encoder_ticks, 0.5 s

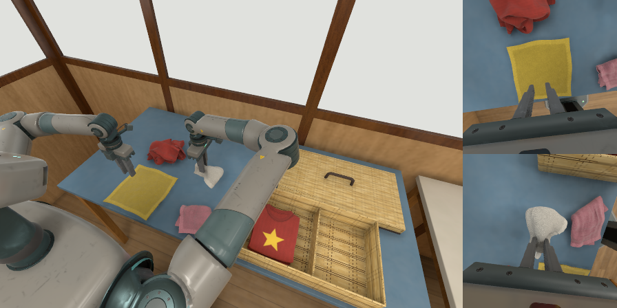R joints 102 17 -107 99 -81 75 -11, 586 -21 923, 1 0 -100, -100 0 -1, 18. L joints 84 58 -81 136 90 -95 -103, 433 267 932, 0 0 -100, 0 -100 0, 30. Torso joints 670. Base. Camera 63 -366 1658, 64 26 -72, 38 -93 1
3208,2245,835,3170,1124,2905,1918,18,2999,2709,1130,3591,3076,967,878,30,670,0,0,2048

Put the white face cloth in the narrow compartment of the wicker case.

3272,2349,855,3247,1170,2952,1886,9,2998,2710,1130,3590,3074,968,878,30,671,0,0,2048
